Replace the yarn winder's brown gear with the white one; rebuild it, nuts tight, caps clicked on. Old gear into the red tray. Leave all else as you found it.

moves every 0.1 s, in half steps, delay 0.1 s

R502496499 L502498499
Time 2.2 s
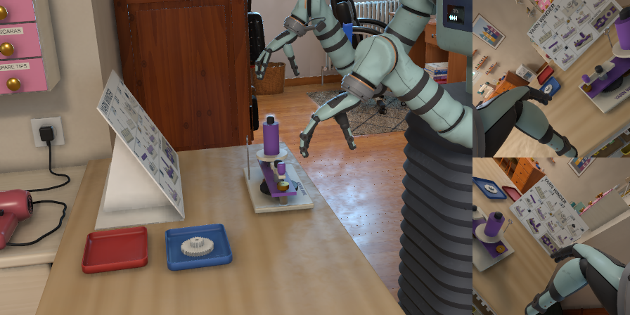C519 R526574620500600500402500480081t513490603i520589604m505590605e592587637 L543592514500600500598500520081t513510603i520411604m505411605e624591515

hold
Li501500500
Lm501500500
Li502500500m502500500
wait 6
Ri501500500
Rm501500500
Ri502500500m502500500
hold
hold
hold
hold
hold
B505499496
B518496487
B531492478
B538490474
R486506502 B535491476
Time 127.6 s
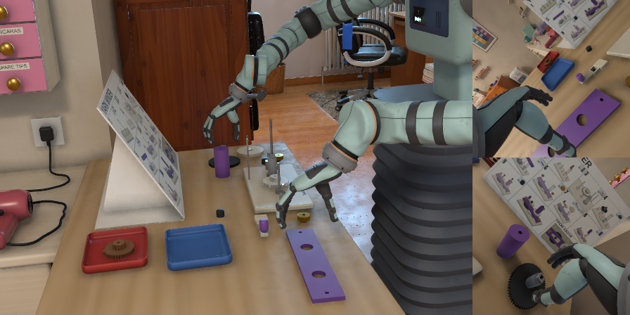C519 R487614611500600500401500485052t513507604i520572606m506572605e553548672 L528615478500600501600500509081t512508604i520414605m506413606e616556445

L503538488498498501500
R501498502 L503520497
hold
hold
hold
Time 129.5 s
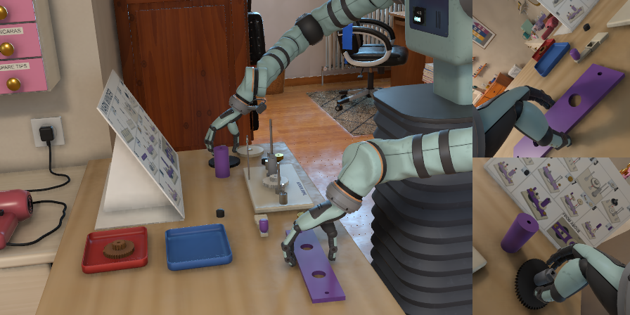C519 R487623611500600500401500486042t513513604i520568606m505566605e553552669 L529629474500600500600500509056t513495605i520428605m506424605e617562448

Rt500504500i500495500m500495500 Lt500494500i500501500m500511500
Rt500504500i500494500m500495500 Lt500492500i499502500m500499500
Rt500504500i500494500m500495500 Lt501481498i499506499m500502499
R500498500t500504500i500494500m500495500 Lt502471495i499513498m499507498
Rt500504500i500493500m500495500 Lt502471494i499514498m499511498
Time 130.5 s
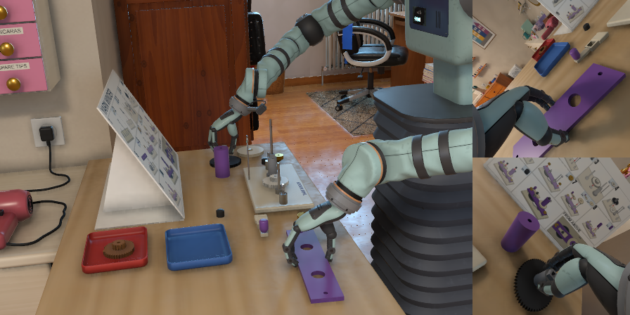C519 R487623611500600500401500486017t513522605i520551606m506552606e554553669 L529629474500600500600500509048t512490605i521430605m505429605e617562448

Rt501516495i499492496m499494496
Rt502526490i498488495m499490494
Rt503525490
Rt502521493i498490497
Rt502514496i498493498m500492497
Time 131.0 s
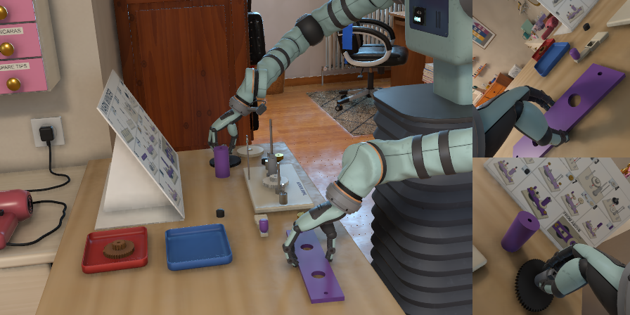C519 R487623611500600500401500486013t513525604i521549605m505551605e554553669 L529629474500600500600500509048t512490605i520430605m505429605e617562448

Rt502513496
Rt502513496m500493497
hold
Rt501512496
R503492501t501512497
R503472501i498493498m500493498
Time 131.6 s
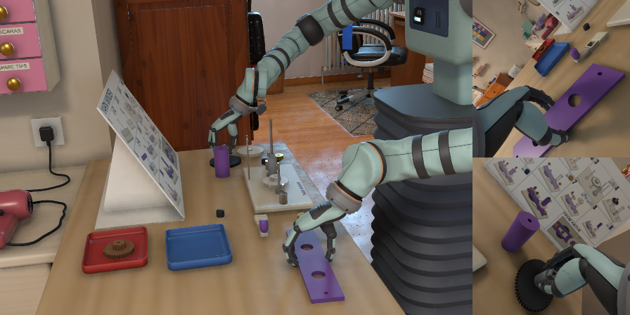C519 R487623611500600500401500486014t513524604i520549606m505551605e554553669 L529629474500600500600500509048t512490605i520430605m505429605e617562448

R504448500m500494498
R508422494i499494498e490458518
R512406483t502514496e484452514
R516406462t502516495i499493497m499493497e479460498
R519414441t503517494i498492496m499492496e473472479
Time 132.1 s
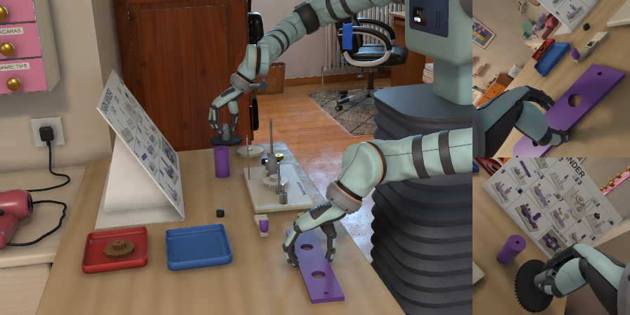C519 R489605608500600500401500486014t513524604i520549606m506551605e552545673 L529629474500600500600500509048t512490605i520430605m505429605e617562448

R522426424t503518494m499491496e467482462
R526440413e463490449
R528452408e460496437
R530464403i499491497e462500427
R534474401
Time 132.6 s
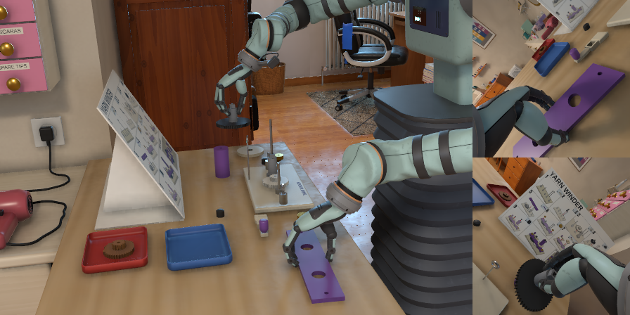C519 R495589586500600500401500486013t513524604i520550605m505551605e543540662 L529629474500600500600500509048t512490605i520430605m505429605e617562448

R536482400
R539494403
R544504405
R552516412
R556528421t501517495
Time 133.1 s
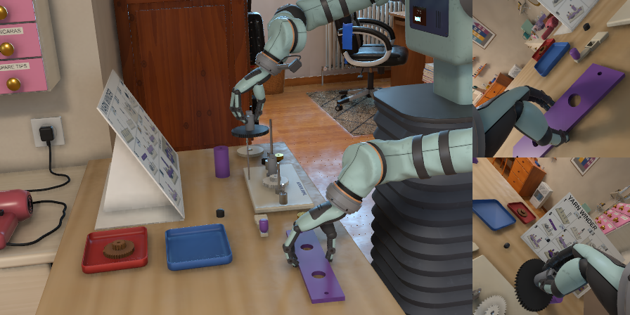C519 R506587558500600500401500487013t514525604i521549605m505551605e536543638 L529629474500600500600500509048t512491605i520430605m505430605e617562449

R556536444
R552540470
R539536489
R523526498e506514495
R512514503e502504499
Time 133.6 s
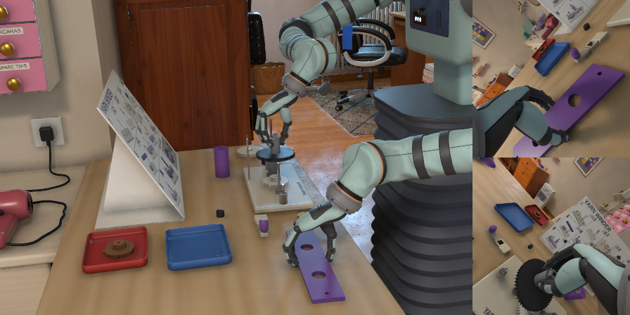C519 R518598547500600500401500486013t513524604i521549605m505551605e539551625 L529629474500600500600500509048t513490605i520430605m505430605e617562449

hold
hold
hold
hold
hold
Lt502471493m500512498
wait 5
R501502502503500501500
R501506502
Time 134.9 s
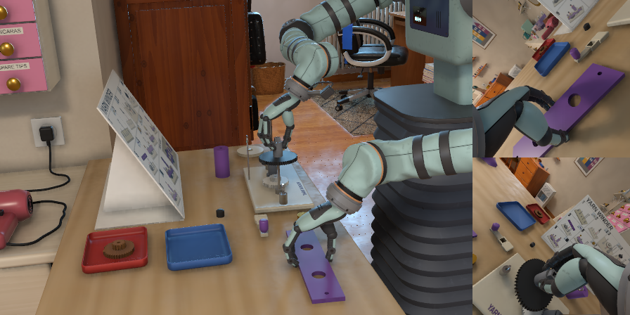C519 R519599547500600500401500486013t513524604i521549605m505551605e539551625 L529629474500600500600500509048t512490604i520430605m505430605e617562448

R501508502503500501500
R503510501
R503506501
hold
hold
R499502503
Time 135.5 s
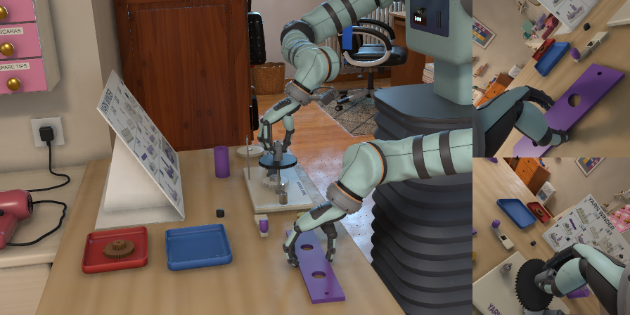C519 R519601547500600502401500486013t513524604i521549605m505551605e540552624 L529629474500600500600500509048t512490604i520430605m505429605e617562449

R498502501
R500502500
R504502498
R504502500
R506502504
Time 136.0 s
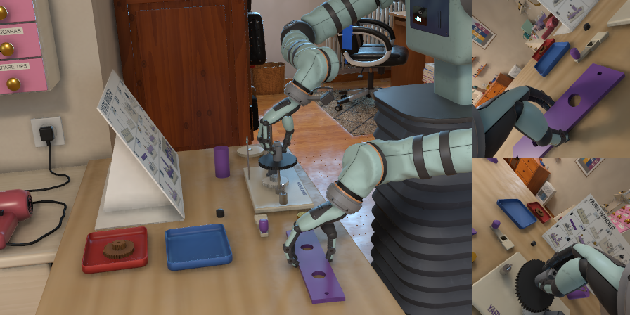C519 R519602546500600502401500486013t513524604i521549605m505551605e540552624 L529629474500600500600500509048t512490604i520430605m505429605e617562449

R503496507
R502496508
R500496504
R497496503
R496496500
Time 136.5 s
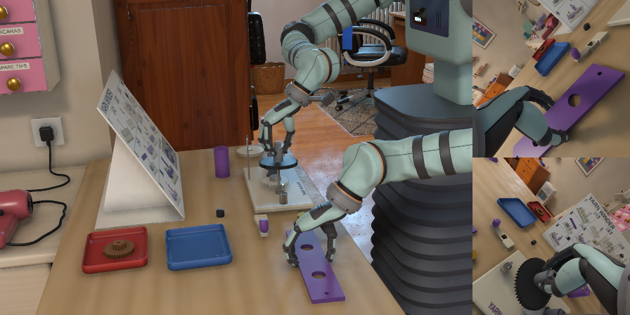C519 R519602547500600502401500486013t513524604i521549605m505551605e540553625 L529629474500600500600500509048t512490604i520430605m505429605e617562448

R499496498
hold
R503496503
hold
hold
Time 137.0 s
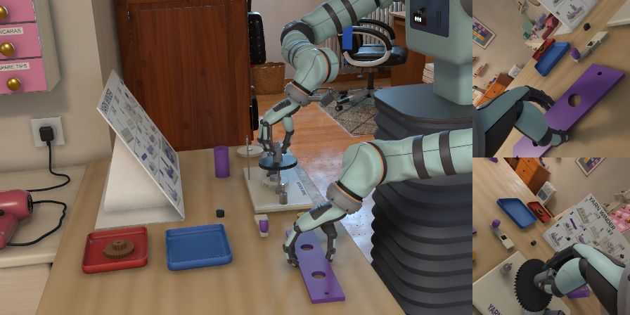C519 R519602547500600502401500486013t513524604i521549605m505551605e540552624 L529629474500600500600500509048t512490604i520430605m505429605e617562449

hold
R501512502t500517494
R501526502
R501534502
R502536504
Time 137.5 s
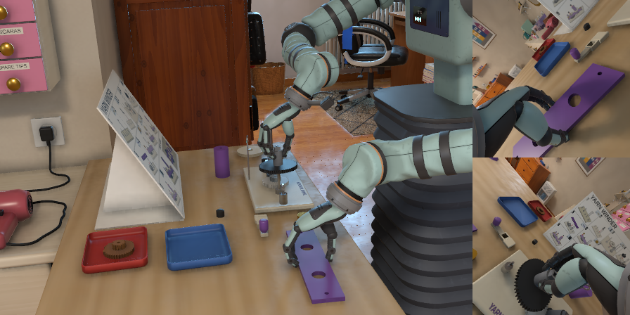C519 R519605547500600502401500486013t512524604i521549605m505551605e541554624 L529629474500600500600500509048t512490604i520430605m505429605e617562449

R500538504
R500538504e505510498
R500530504
R500522504
R500512504
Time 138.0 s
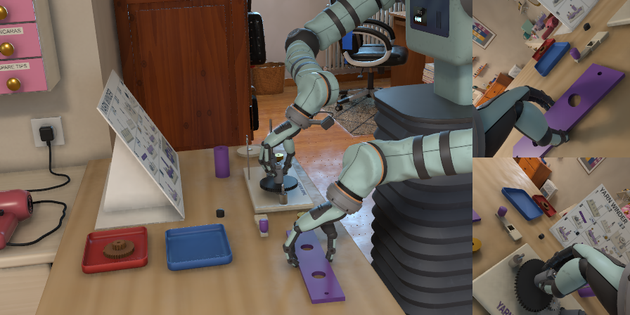C519 R519615547500600502401500486013t512524604i521549605m505551605e543557623 L529629474500600500600500509048t512490604i520430605m505429605e617562448

hold
Lt501472494
hold
Rt501514496i498494498m500494497
Rt500505499i499498499m500498499
Rt500499500i500501500m500501500
R500498504t500499500i500501500m500501500
Rt500499500i500502500m500502500
Rt500498500i500502500m500503500
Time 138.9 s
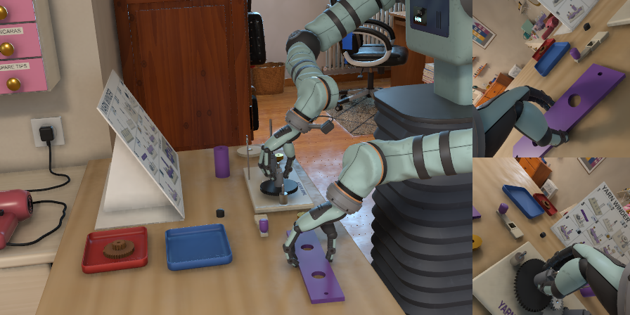C519 R519617547500600502401500486017t513522604i521550605m505552605e543558623 L529629474500600500600500509048t512490604i520430605m505429605e617562449

R501494502t500495500i500508500m500507500
R504476500500494500500t500489500i500514500m500512500
R508456498500488500500t500485500i500518500m500516500
R515444495500480500500t500486500i500516500m500515500
R521438493500470500500t500492500e479462516 L501496502
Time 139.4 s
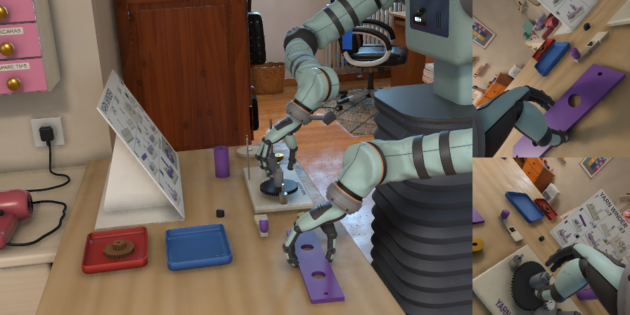C519 R520611547499600502402500480043t513510605i521566605m505566605e542556625 L529629474500600500600500509048t512490604i520430605m505429605e617562448

R522432496500464500500 L501484502
R526430504500462500500i499502500 L501468506
R528432513499464498500 L499452522
R529438524499464498500 L498440543
R525446541499462498500 L493434562
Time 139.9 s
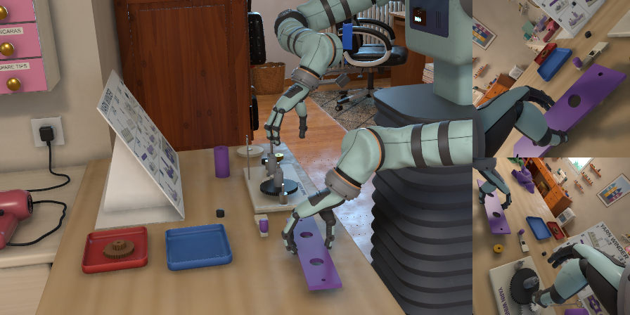C519 R526593547498600502414499449056t513505605i520573605m505573605e537546632 L529622477500600500600500509048t511490604i520430605m505429605e617560447

R522458554499462498500 L491434577t504472494
R518476564499464498500 L490436584
R515490570502464499500 L492440587
R511502572502462499500 L491444590e442516531
R507510572499462498500 L491446590e435516536
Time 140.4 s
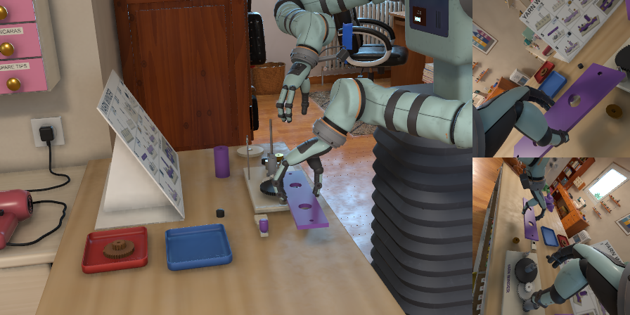C519 R531586563498600501438500422056t513505605i520573605m505573605e538537653 L526605499500600500600500509048t512490604i520430605m505429605e608563451

R504518571499464498500 L491446590
R501524570501464497500 L491448590
R500526568501462497500 L489450591
R500530566501462497500 L490452593
R497534565500464500500 L492454592
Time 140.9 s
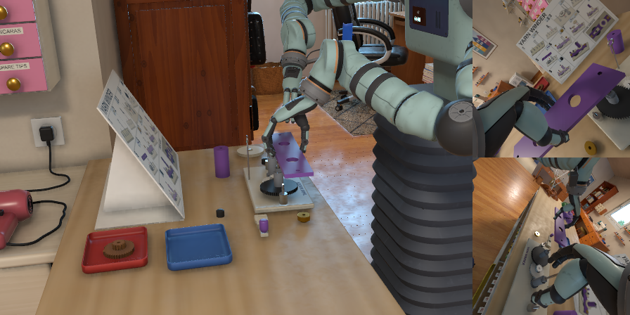C519 R532593582499600501470500405056t513505605i520573605m505573605e548531673 L523592524500600500600500509048t512490604i520430605m505429605e590568465

R495534562500464500500 L492458592
R496536559502462499500 L491462595
R494538558502462499500 L491468595
R493540556500462500500 L492478587
R491542552500462500500 L495490575
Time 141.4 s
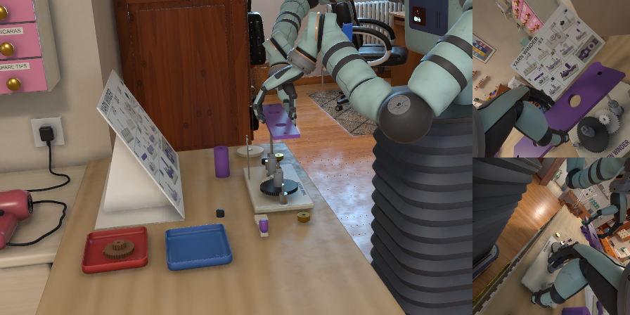C519 R530603599499600500504500400056t513505605i520573605m505573605e554527681 L519582550501600500600500509048t512490604i520430605m505429605e573570488

R489544549500462500500 L497506552e482492537
R490544544500464500500 L498524529
R487546534502466499500 L501540511
R485544525502468499500 L502552499
R485534511501476502500 L503558497
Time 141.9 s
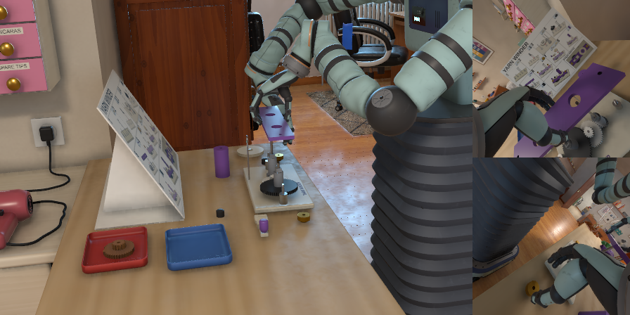C519 R526617612500600500538500407056t513505605i520573605m505573605e556536681 L518589561500600500600500509048t512490604i520430605m505429605e569569498

R489524501501484502500 L504560498
R495510498503492501500 L504558498
L504556498e508504488
L504548498
L503536497
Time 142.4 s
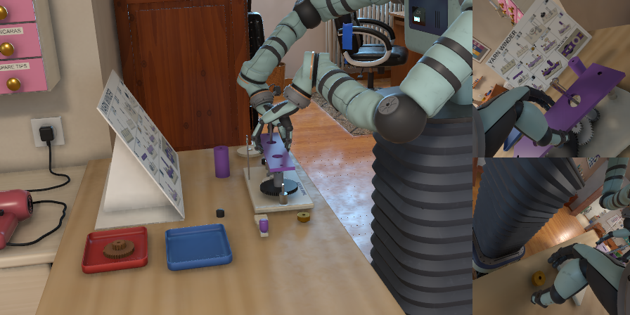C519 R523622613500600500547500412056t513505605i520573605m505573605e554541677 L518607561500600500600500509048t512490604i520430605m505429605e573572495

L503518497
hold
L502496499
L502496499
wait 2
R503498497 L503496497
hold
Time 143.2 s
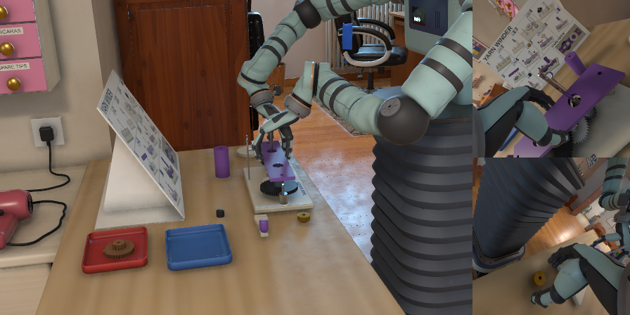C519 R523622612500600500547500412056t513505605i520573605m505573605e554541677 L518611560500600500600500509048t512490604i520430605m505429605e574573494

R503496497
hold
hold
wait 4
R504512498t500505500i500494500m500494500 L502502499
R504526500500498500500t500511500i500489500m500489500 L502508499498500501500
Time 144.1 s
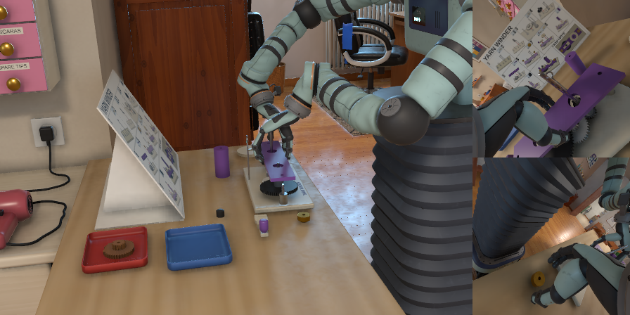C519 R524622612500600500547500412056t513505605i520573605m505573605e554541676 L518611560500600500600500509048t512490604i520430605m505429605e574573494

R504528498t500511500i500488500m500488500 L502510499
R504524498t500511500i500488500m500488500 L502510499
R504512498t500510500i500488500m500488500 L502510499
Rt500510500i500489500m500489500 L504508498
R502496499t500511500i500494500m500495500 L504504498
